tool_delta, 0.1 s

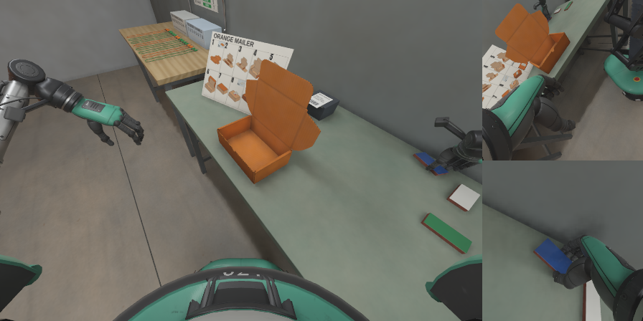R 716 483 347, -1 100 1, 91 0 41, 46, tips 17 24 124, 20 89 128, 3 82 126, -13 81 122, -27 84 109. L -371 366 358, 1 100 -1, -100 1 -9, 70, tips 14 -4 125, 21 -90 126, 4 -89 126, -13 -90 122, -27 -90 109. Base. Head 0 48. Camera 1339, 0 79 61, 100 0 0

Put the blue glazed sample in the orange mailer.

R500498493500500500485t498520494i500499500m501478495r500500500l500500500 L500500500500500500501i500500500m500500499r500500500l500499500 B500500500
